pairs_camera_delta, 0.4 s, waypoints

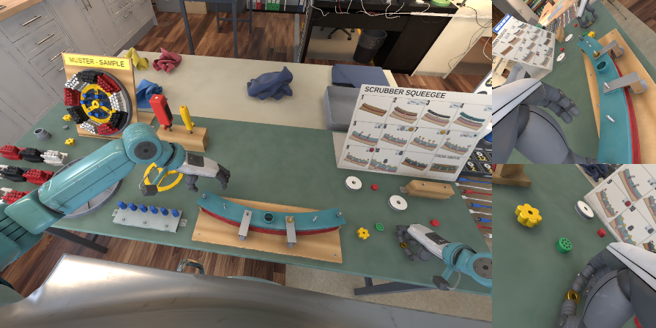R 481 250 625, 0 57 82, -12 -81 57, 6, tips 17 31 107, 18 60 108, 6 44 74. L -105 64 577, 0 58 82, -98 17 -12, 62, tips 15 -8 125, 23 -85 126, 7 -85 126. Base. Camera 652, 0 -58 -82

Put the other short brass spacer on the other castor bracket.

R: position x=+0 y=+0 z=+0 grip=-4 thumb thumb_x=+0 thumb_y=+2 thumb_z=-2 index index_x=+1 index_y=-4 index_z=-2 middle middle_x=+0 middle_y=+0 middle_z=-4 | L: position x=+0 y=+0 z=+0 thumb thumb_x=+0 thumb_y=+0 thumb_z=+0 index index_x=+0 index_y=+0 index_z=+0 middle middle_x=+0 middle_y=+0 middle_z=+0 | base forward=+0 left=+0 turn_left=+0.0
